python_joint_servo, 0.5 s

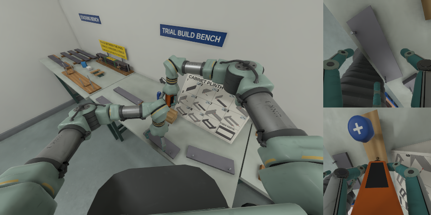R joints 96 16 -105 68 -109 96 -72, 601 -94 159, -1 0 -100, 6 -100 0, 36, tips 0 -29 145, 28 14 145, -14 11 145. L joints 72 12 -87 105 -146 115 11, 411 -14 65, 0 0 -100, 73 -68 0, 119, tips 0 68 147, 58 -34 147, -58 -34 147. Torso joints 444. Base. Camera 109 -6 621, 70 -5 -71, -7 -100 0
right.servo_j([1.677, 0.272, -1.825, 1.182, -1.895, 1.682, -1.262])
right.gripper.move(0.036)
right.move_thumb(0.000, -0.029, 0.145)
right.move_index(0.028, 0.014, 0.145)
right.move_middle(-0.014, 0.011, 0.145)
left.servo_j([1.251, 0.215, -1.520, 1.835, -2.542, 1.999, 0.195])
left.gripper.move(0.119)
left.move_thumb(0.000, 0.068, 0.147)
left.move_index(0.058, -0.034, 0.147)
left.move_middle(-0.058, -0.034, 0.147)
torso.move(0.444)
base.move(0.000, 0.000, 0.000)

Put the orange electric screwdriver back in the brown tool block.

right.servo_j([1.639, 0.270, -1.828, 1.178, -1.908, 1.645, -1.247])
right.gripper.move(0.021)
right.move_thumb(0.000, 0.000, 0.131)
right.move_index(-0.008, -0.008, 0.122)
right.move_middle(0.017, -0.007, 0.119)
left.servo_j([1.251, 0.215, -1.520, 1.836, -2.542, 1.999, 0.196])
left.gripper.move(0.120)
left.move_index(0.059, -0.034, 0.147)
